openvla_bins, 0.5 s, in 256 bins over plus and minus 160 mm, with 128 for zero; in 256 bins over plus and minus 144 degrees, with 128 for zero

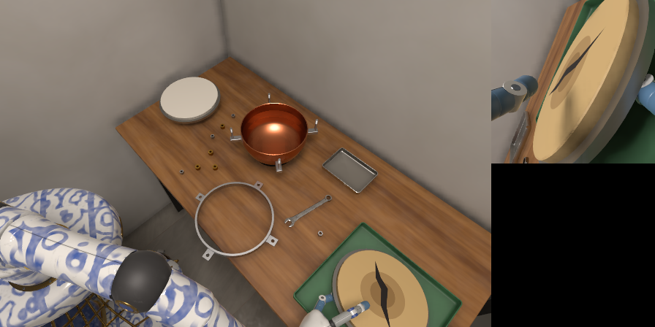R 261 352 722, 89 -24 39, -17 62 76, 73, tips 0 -43 147, 39 23 146, -39 22 146. Base. Camera 1642, -7 -55 -83

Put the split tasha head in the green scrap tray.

128 133 137 122 118 138 126 128 128 128 127 127 128 129 128 128 128 128 128
